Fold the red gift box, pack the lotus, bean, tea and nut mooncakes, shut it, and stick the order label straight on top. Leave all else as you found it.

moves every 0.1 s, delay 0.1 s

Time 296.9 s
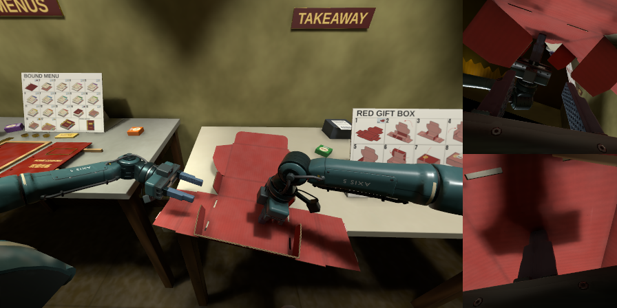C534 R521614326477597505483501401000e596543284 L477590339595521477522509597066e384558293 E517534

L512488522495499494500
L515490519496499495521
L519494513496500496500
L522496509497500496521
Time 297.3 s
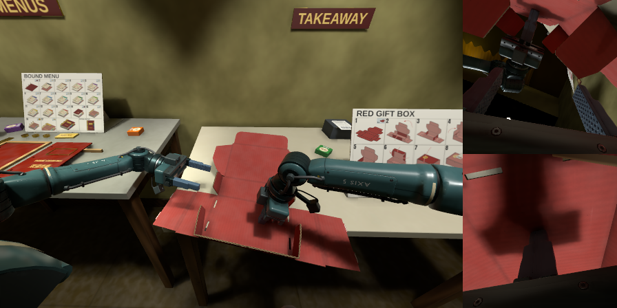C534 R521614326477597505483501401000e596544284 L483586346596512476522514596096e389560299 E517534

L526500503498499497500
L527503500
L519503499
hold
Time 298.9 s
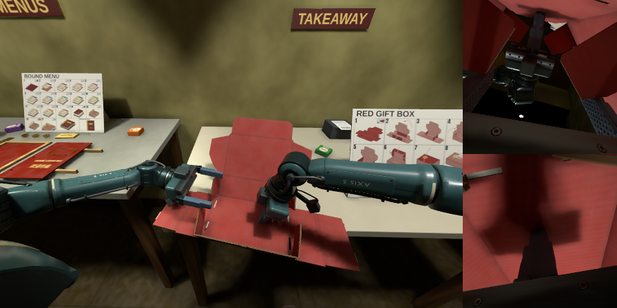C534 R521614326477597506483502401000e596544284 L490590336597508479522496598110e388564296 E517534

R500500495500498501500 L499510497503501501500
R502485494502497502500 L499511496501501501483
R504465494504496503500e514480490 L499511496
R508452494505495503500 L499511496499500502481
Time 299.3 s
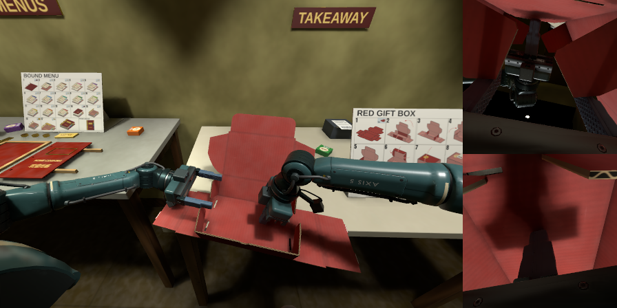C534 R522607324474596508487504401000e599540281 L490591335597508478522493597088e387564295 E517534

R513454493506494502500 L499512496
R519462491507493502500 L499512497499500501480
R526472489508492503500 L499512497
R533479487508492504500 L499511498500500501482
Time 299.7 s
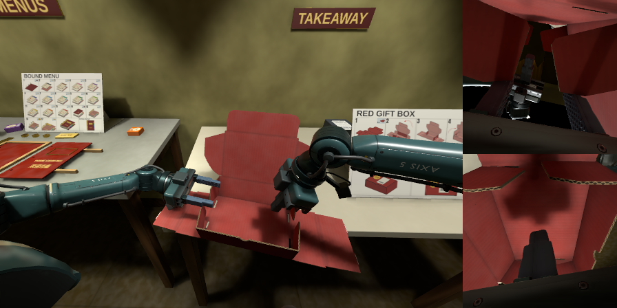C534 R530590320469594515496515401000e610533271 L490592334597507478522493597058e387565295 E517534

R541488485509491504500 L499512497499500502500
R546494484510490504500 L499511497498500502483
R548499484510490504500 L500512497497500502500
R548503484511490504500e529513439 L500510498496500501484
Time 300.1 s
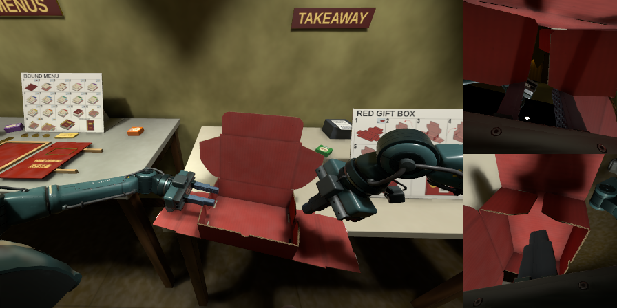C534 R548586313460589524508529405000e626537250 L489595333597508478522495597030e387565294 E517534

R546509485511489504500 L500510498496500502500e501499502
R542515488511489504500 L500508499496500502491
R538523491512488505500
R535529492513488505500
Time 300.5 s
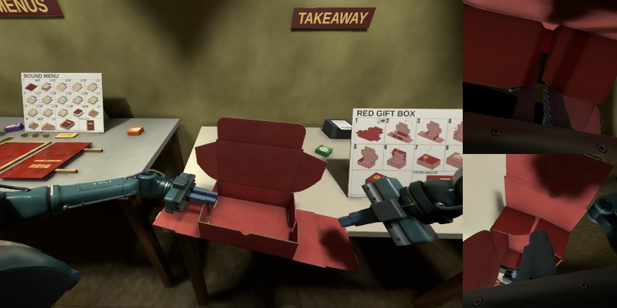C534 R566592308450580531520546414000e633544227 L489596333597508478522499598012e387564295 E517534

R532534493513488504500
R529538494513488504500
R525543495513487505500
R522542495512488504500
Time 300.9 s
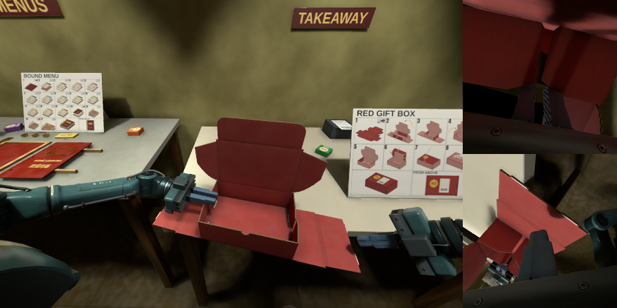C534 R579608305437569536529564429000e634550216 L489596333597508478522499598012e387565295 E517534

R514527497508493502500
L499505498
hold
hold
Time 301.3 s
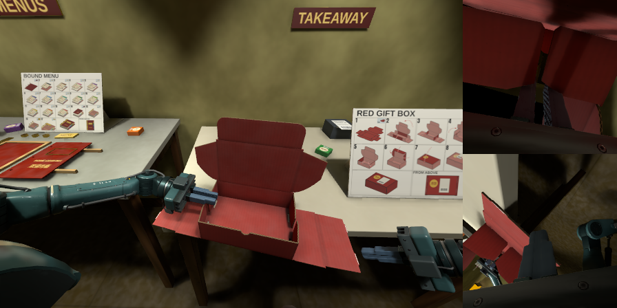C534 R582614304434565537532569435000e634552215 L489596332597508478522499598012e387564295 E517534

hold
hold
R496514501 L500503498
R491525503 L500502497
R482522508 L500500497499501501500
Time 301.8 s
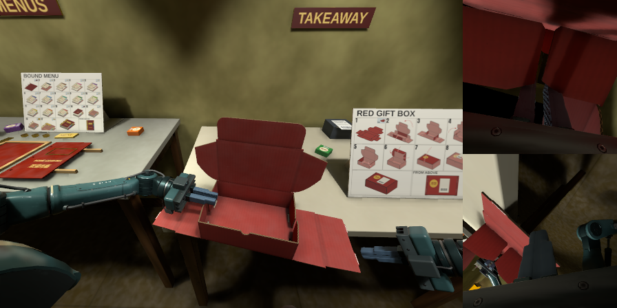C534 R581618305434565537532569435000e633554217 L489596332597509478522499598011e387564294 E517534

R476509512 L500499498
R480488510e500495512
R490469505
R494461502502495498500 L499501499
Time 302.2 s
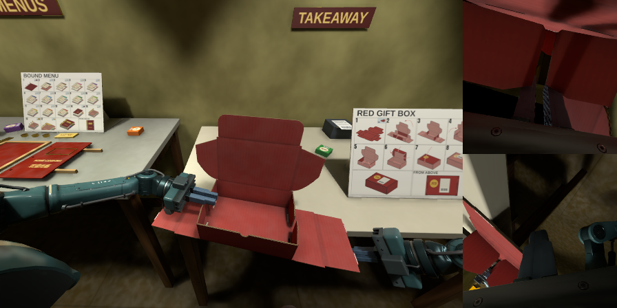C534 R573618308434565537532569435000e633553222 L489595332597509477523500597011e387564294 E517534

R493464501505490497510
R492469501507486496500
R491473500508484495518
R490477501508483495500
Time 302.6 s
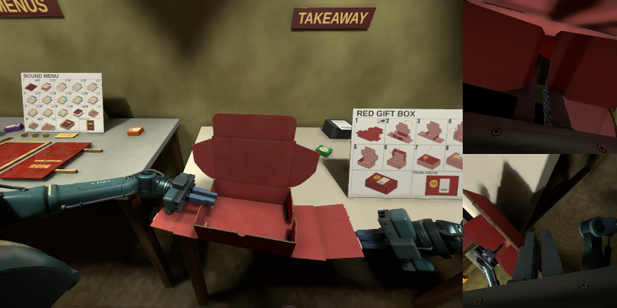C534 R571604309432566532544572446014e633550223 L489595331597509477523500597011e387564294 E517534

R488480502508483496514
R486481504508484497500 L500503500
R482482505508484497519 L500505500500500500503
R477483507508485497500 L501508500500500500503
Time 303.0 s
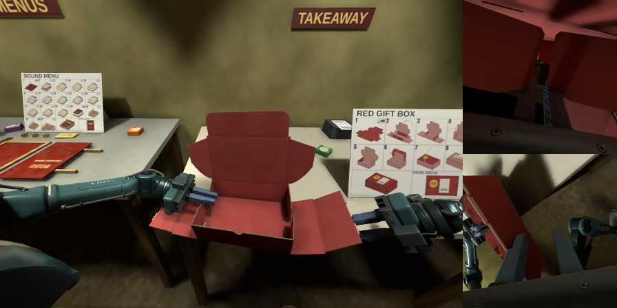C534 R566595310429567523559574468037e633549229 L489595331597509477523500597011e387564294 E517534

R473486509507487498522e495495526 L500510500500500500496
R470491509505491499500
R469496509502496499511
R468503508
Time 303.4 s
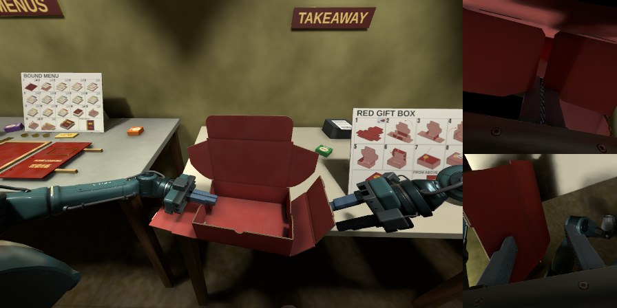C534 R554589313428567517565574485067e630548239 L489596331597508477523499597003e387565295 E517534

R468508508500500500495
R469512508
R472514508
R483510505
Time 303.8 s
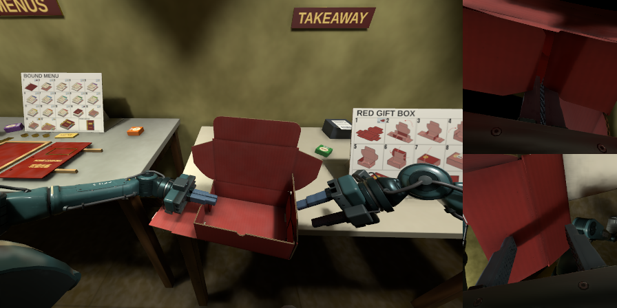C534 R541593316428567517565574485062e627550249 L489596331597508477523499597003e387565295 E517534

hold
hold
hold
hold
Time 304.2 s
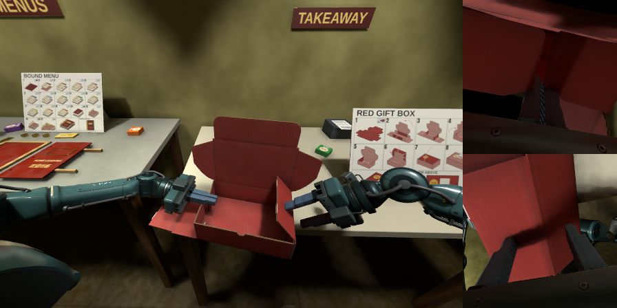C534 R538594317427567517565575485062e626550250 L489596331597508477523499597003e387565295 E517534

hold
R493504502498500493500
R487507503496500485500
R485507503495500481500e482475532 Le500501499
R488506502496500481500e481474530
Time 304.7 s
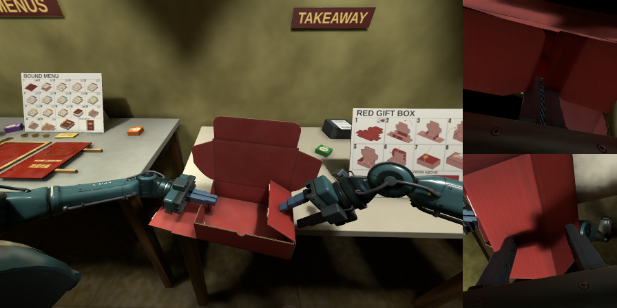C534 R534596317440579514577562482062e622545258 L489597331597508477523499597003e387565294 E517534

R493506502496500482500e481476526
R496506501496500481500
R497507501496501481500
R497508502497501481500
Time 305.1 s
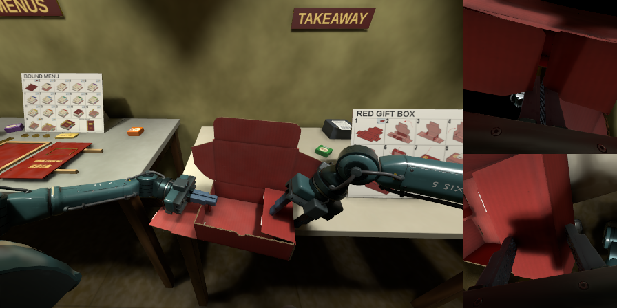C534 R532599317463592509590538480062e613536269 L489597331597508477523499597003e387565294 E517534

R498509502498501481500
R498509502498501481500
R498508502499501482500
R498509503501501482500
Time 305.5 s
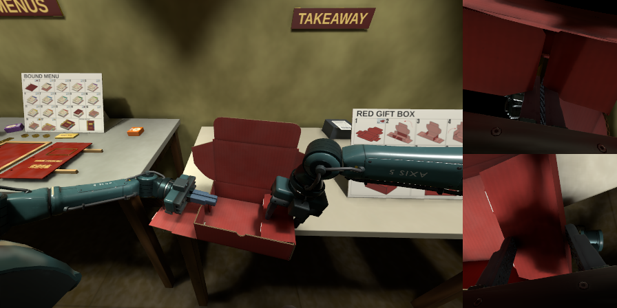C534 R532602318489599507597512478062e601529278 L489597331597508477523499597003e387565295 E517534

R500511504504500483500
R502512505507500484497
R505512505510499486497
R506510506512498488500e482490506
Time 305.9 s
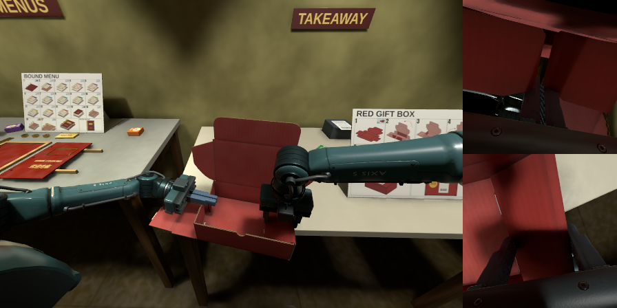C534 R533606319513598516597490478060e591525284 L489597332597508477523499597003e387565295 E517534

R506509507513498490497
R507507508514498492490 L499505500499500501506
R507506508515498495500 L497503500
R506506507515498499490 L495501500499499501510
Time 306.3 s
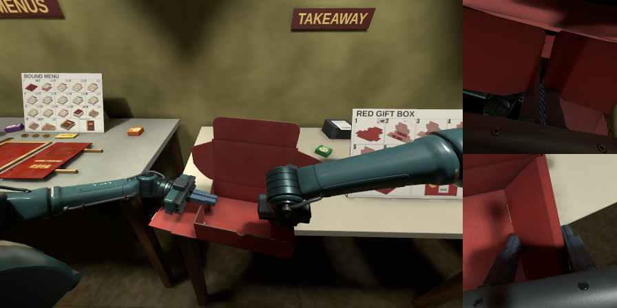C534 R536608322524590537596483478050e586522285 L489596331597509477523500597007e387565294 E517534

R506505505513498502488 L494499500500499500500
R505505504511498504490 L494500499
R505504504508499505488 L496499499
R505503503506501505490
